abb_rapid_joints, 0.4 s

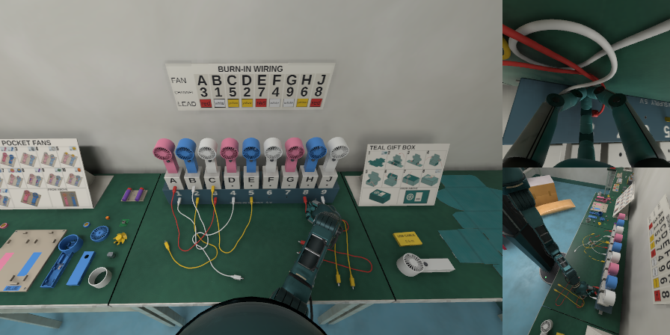R joints 34 18 82 -6 -53 -97, 586 -251 24, 74 18 -64, 1 96 28, 0, tips 0 -7 154, 8 5 154, -7 4 155. Torso joints 660. Base. Head 0 46. Camera 111 0 757, 70 0 -72, 0 -100 0
MoveAbsJ [33.8,18.1,81.8,-6.1,-52.8,-97.2], vmax, fine, tool0;
g_MoveTo 0.0;
Set_thumb [0.0,-7.5,154.3];
Set_index [7.8,4.5,154.5];
Set_middle [-7.0,4.0,154.7];
Set_torso [660.1];
Set_base [0.0,0.0,0.0];
Set_head [0.1,45.7];

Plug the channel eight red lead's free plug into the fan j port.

MoveAbsJ [36.0,16.1,90.0,-3.8,-58.7,-100.4], vmax, fine, tool0;
g_MoveTo 34.7;
Set_thumb [0.0,22.6,134.1];
Set_index [-27.0,-16.0,123.9];
Set_middle [28.4,-16.2,123.2];
